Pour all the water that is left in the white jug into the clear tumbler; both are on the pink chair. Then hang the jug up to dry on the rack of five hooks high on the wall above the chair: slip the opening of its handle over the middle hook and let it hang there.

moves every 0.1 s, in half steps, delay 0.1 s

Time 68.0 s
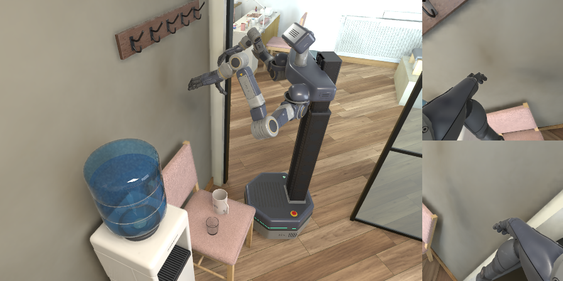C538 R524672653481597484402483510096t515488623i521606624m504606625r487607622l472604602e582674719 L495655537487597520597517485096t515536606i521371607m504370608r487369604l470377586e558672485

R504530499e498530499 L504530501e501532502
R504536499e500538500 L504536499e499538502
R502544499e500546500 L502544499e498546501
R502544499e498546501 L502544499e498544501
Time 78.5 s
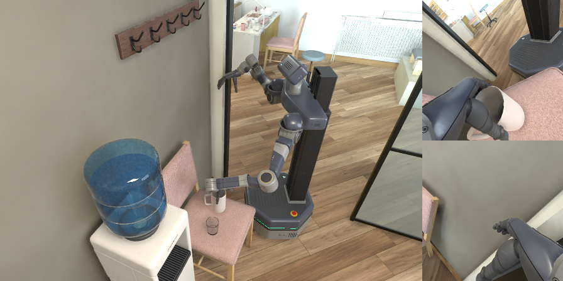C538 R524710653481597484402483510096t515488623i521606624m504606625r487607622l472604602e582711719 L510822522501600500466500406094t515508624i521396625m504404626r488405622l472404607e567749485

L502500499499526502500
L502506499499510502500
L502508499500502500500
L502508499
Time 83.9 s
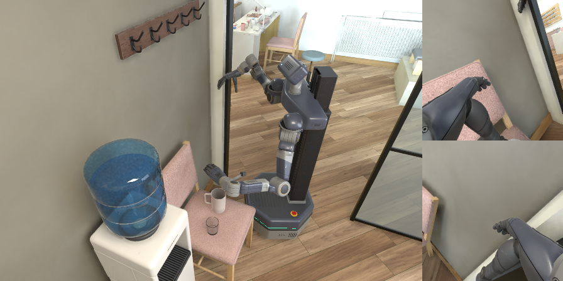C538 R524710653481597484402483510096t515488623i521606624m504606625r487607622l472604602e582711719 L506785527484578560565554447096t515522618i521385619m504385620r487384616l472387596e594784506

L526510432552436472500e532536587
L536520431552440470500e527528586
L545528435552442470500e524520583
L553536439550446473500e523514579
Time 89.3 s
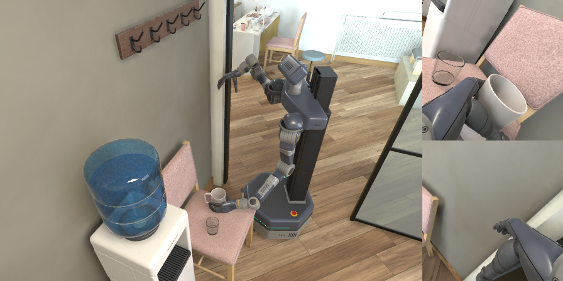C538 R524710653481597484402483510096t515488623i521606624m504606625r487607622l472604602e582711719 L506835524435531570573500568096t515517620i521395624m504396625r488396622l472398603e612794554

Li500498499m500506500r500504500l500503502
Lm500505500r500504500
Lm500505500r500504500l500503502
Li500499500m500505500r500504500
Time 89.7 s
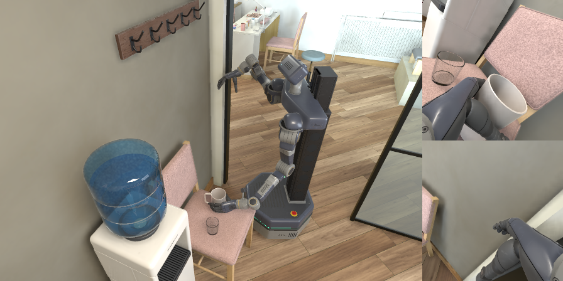C538 R524710653481597484402483510096t515488623i521606624m504606625r487607622l472604602e582711719 L506835524435531570574500568096t515518620i521392623m504403625r488401622l472401605e612794554

Lm500505500r500504500l501503502
Lm500505500r500504500l501505502
Lm499505500r500504500
Lt500493502i499505501m500502500r500499500l500499500
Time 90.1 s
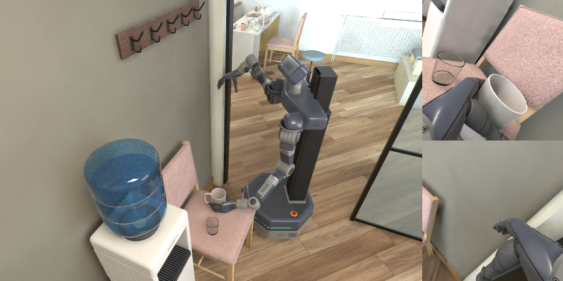C538 R524710653481597484402483510096t515488623i521606624m504606625r487607622l472604602e582711719 L506835524435531570573500568096t515518620i522392623m504409625r488406622l473406607e612794554

Lt500480505i499511503m500504500
Lt501468505i499517504m500508499
Lt501472503i500515503m500511499
Lt501474502i500522501m500525496r500503500l500501501
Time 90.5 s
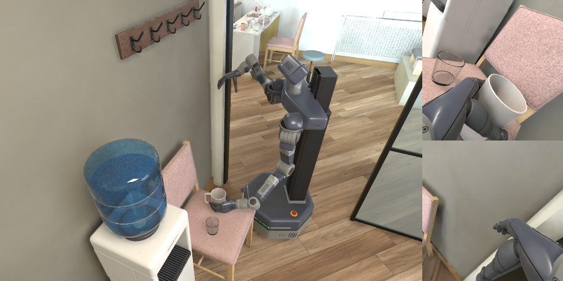C538 R524710653481597484402483510096t515488623i521606624m504606625r487607622l472604602e582711719 L506835524435531570574500568085t515505624i521401626m504408625r488405622l473405607e612794554

L500494500t501469502r500511500l500509502
L500486500t501468503m500525496
L502472499t501465503i500514501r500504500
L501460498
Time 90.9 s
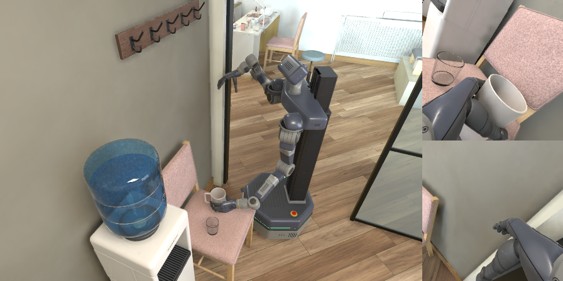C538 R524710653481597484402483510096t515488623i521606624m504606625r487607622l472604602e582711719 L506834524436531570574500568082t515507624i520408626m504410626r487409622l472411609e612794554

L502450499
L501440498t499463502
L501434496
L500434492t498464502l501504501
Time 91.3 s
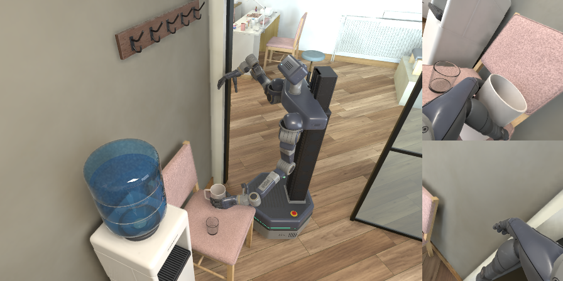C538 R524710653481597484402483510096t515488623i521606624m504606625r487607622l472604602e582711719 L506824524436531570573500568084t516507624i520407626m503410626r487408622l472411608e614793557

L501440481498500501500
L499448467496500499500
L498460451494500500500
L497472440494500500500t497466502m501525495l500504501
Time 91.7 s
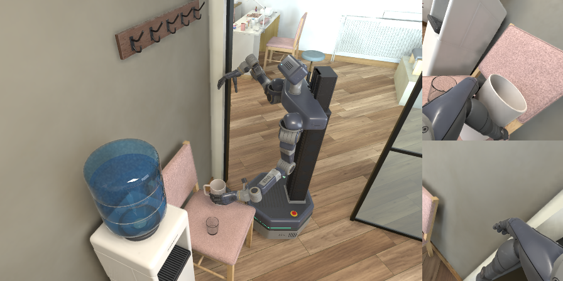C538 R524710653481597484402483510096t515488623i521606624m504606625r487607622l472604602e582711719 L506810519436533569573501568083t516506624i520407626m503410626r487408622l472411608e613794554

L498482428494500500500
L497490420492500500500
L496494414489500499500
L495494412489500499500
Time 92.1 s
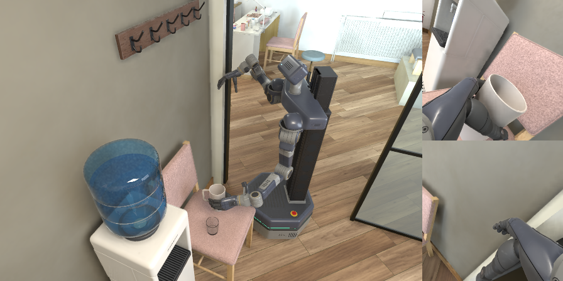C538 R524710653481597484402483510096t515488623i521606624m504606625r487607622l472604602e582711719 L505807502436537567574505568083t515506624i520407626m503410626r487408622l472411608e606795542

L496494414491500498500
L496496414491500498500t497467502
L496496414489500499500
L498494413489498499500
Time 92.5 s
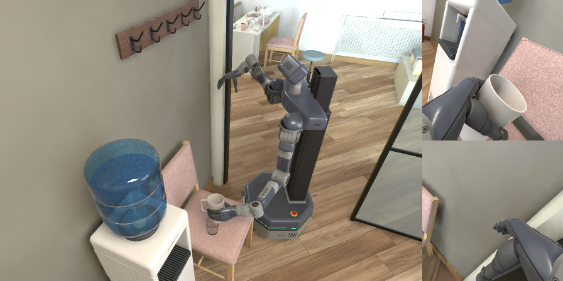C538 R524710653481597484402483510096t515488623i521606624m504606625r487607622l472604602e582711719 L503807485437542565574508567083t515507624i520407626m503410626r487408622l472411608e601794531

L498494413489498499500
L497496418489500497500
L497500426487500498500
L497504438483498499500
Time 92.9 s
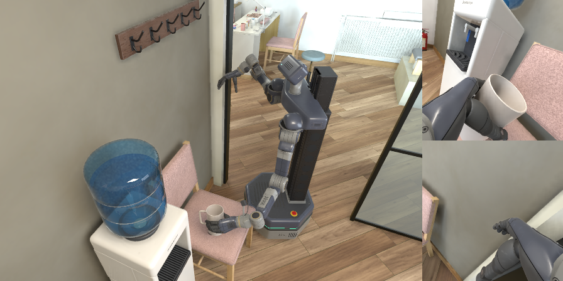C538 R524710653481597484402483510096t515488623i521606624m504606625r487607622l472604602e582711719 L502806466437548561574513566083t514506624i520407626m503410626r487408622l472411608e595790517

L497512455480498497500
L497518470478500496500t497468502l501505501
L499526484474500495500
L499530496472500496500
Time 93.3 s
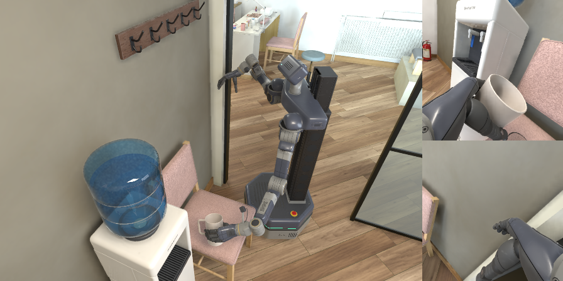C538 R524710653481597484402483510096t515488623i521606624m504606625r487607622l472604602e582711719 L501810455438558553574522563083t514507624i520407626m503410626r487408622l472411608e591786509

L500536508470500496500
L500538513470498496500
L500536513472498496500
L499530511474500495500
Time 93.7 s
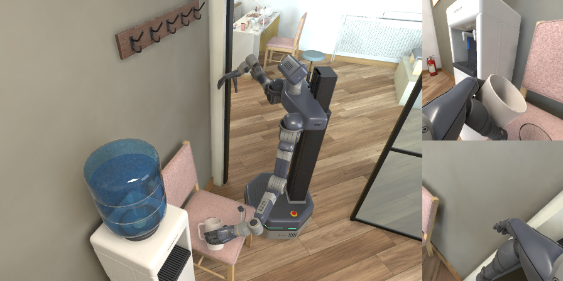C538 R524710653481597484402483510096t515488623i521606624m504606625r487607622l472604602e582711719 L501820455440570538575533558083t514507624i520407626m503410626r487408622l472411608e593788515

L500524508478500496500
L502520506485500498500
L501512504489500499500
L501506504494500500500
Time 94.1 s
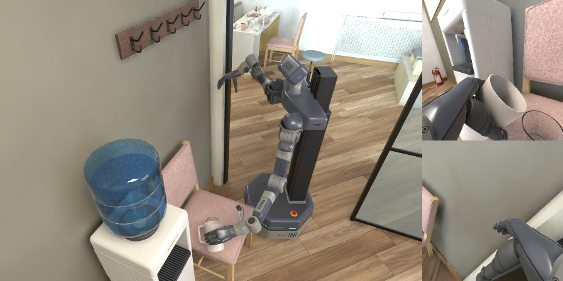C538 R524710653481597484402483510096t515488623i521606624m504606625r487607622l472604602e582711719 L500825456441576528576539553083t514507624i520407626m503410626r487408622l472411608e593790517

L501500502496500499500
hold
Lt499468503r500505501l500505501
hold
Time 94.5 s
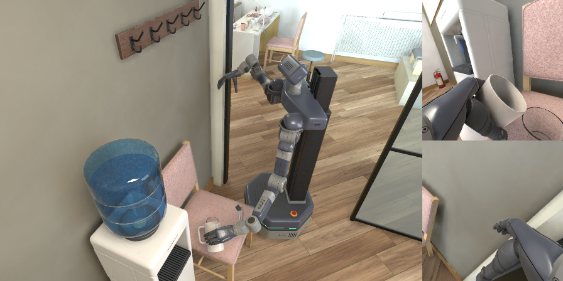C538 R524710653481597484402483510096t515488623i521606624m504606625r487607622l472604602e582711719 L500826457442577525576540551083t514507624i520407626m503410626r487408622l472411608e593790518

hold
Lm501524496r501502500
L502496501
hold
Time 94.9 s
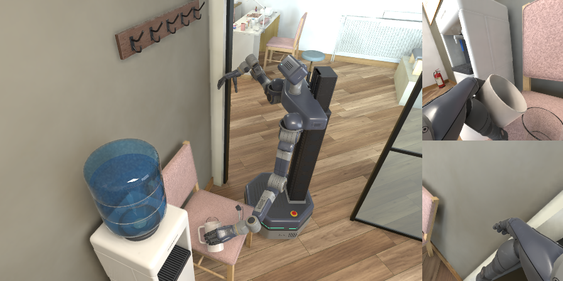C538 R524710653481597484402483510096t515488623i521606624m504606625r487607622l472604602e582711719 L500826457442577525576540551084t514508624i520408626m503410626r487408622l472412609e594790518

hold
L501496502
L501496502496500501500
L501496504492500500500
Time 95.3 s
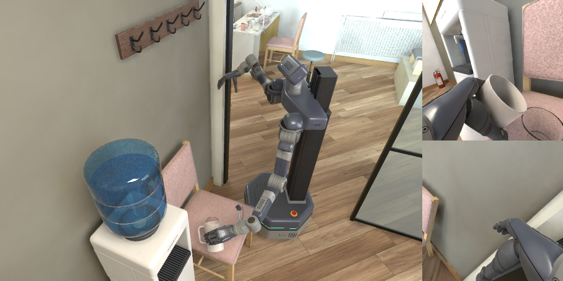C538 R524710653481597484402483510096t515488623i521606624m504606625r487607622l472604602e582711719 L500826457442577525576540551084t514508624i520408626m503410626r488408622l472412609e594790518

L502494508488500501500
L501494510484500501500
L501494512477500500500
L502492514475500499500
